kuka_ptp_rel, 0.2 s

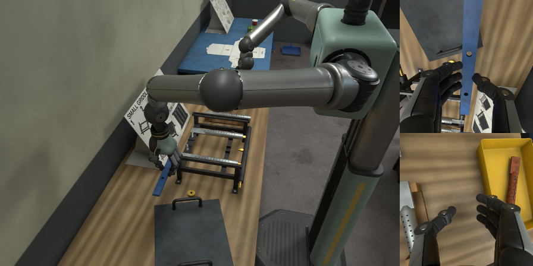R joints 89 70 -123 117 -52 -43 -137, 472 -429 100, 38 -28 -88, -13 -96 25, 39, tips 0 -29 145, 23 27 146, 0 28 146, -23 27 147. L joints 102 34 -123 83 -68 16 -42, 577 271 179, -7 0 -100, 100 -1 -7, 17, tips 0 20 144, 23 -15 146, 0 -15 146, -23 -14 146. Torso joints 813. Base. Camera 286 985 933, 18 -76 -62, -97 -23 -1

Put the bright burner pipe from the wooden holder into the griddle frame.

R: PTP_REL {A1 -2.03, A2 0.60, A3 0.57, A4 4.50, A5 5.70, A6 -1.31, A7 -2.16}
R: GRIP(38.9)
L: GRIP(2.9)
